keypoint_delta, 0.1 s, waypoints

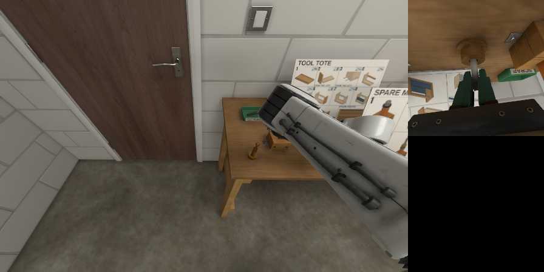R 461 490 449, -20 72 66, -96 0 -29, 14. Base. Head -25 50. Camera 555, 0 77 64, 100 0 0

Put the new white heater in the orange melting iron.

R500500500487500496513500504 B500500500 E499500
